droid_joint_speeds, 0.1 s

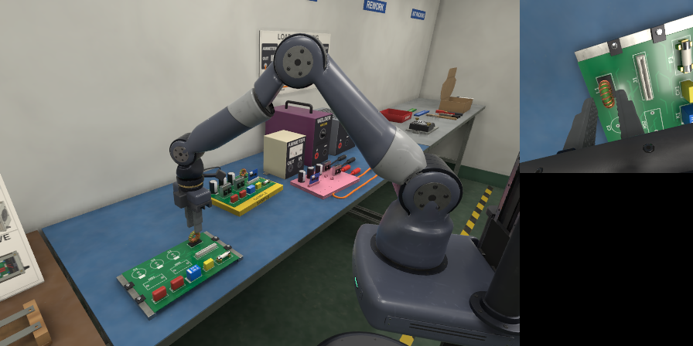R joints 2 54 70 0 56 120, 604 -16 74, 1 0 -100, -85 52 -1, 24. Torso joints 493. Base. Camera 285 620 540, 19 -89 -41, -98 -21 1

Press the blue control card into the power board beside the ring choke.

[0.31, -0.34, 0.37, 0.00, -0.02, -0.27, 0.78, -0.001, 0.000, 0.000, 0.00]
